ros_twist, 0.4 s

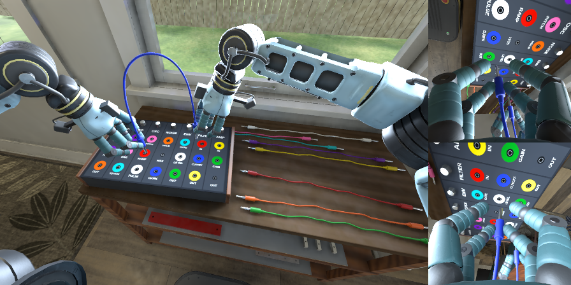R 469 104 209, -1 36 -93, -97 -23 -8, 25, tips 19 -21 131, 19 20 131, -19 12 133, -19 -13 133. L 383 269 208, 22 -30 -93, 94 31 12, 23, tips 19 20 131, 19 -20 131, -19 -13 134, -19 12 133. Base. Camera 131 16 536, 66 12 -75, 18 -98 0

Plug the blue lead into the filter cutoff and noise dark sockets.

right_twist: {linear: {x: 0.003, y: 0.000, z: -0.132}, angular: {x: 0.00, y: 0.00, z: 0.00}}
right_gripper: {position: 0.025}
right_thumb: {thumb_x: 0.000, thumb_y: 0.000, thumb_z: 0.000}
right_index: {index_x: 0.000, index_y: 0.000, index_z: 0.000}
right_middle: {middle_x: 0.000, middle_y: 0.000, middle_z: 0.000}
right_ring: {ring_x: 0.000, ring_y: 0.000, ring_z: 0.000}
left_twist: {linear: {x: 0.001, y: -0.001, z: -0.134}, angular: {x: 0.00, y: 0.03, z: 0.00}}
left_gripper: {position: 0.023}
left_thumb: {thumb_x: 0.000, thumb_y: 0.000, thumb_z: 0.000}
left_index: {index_x: 0.000, index_y: 0.000, index_z: 0.000}
left_middle: {middle_x: 0.000, middle_y: 0.000, middle_z: 0.000}
left_ring: {ring_x: 0.000, ring_y: 0.000, ring_z: 0.000}
cmd_vel: {linear: {x: 0.000, y: 0.000}, angular: {z: 0.000}}
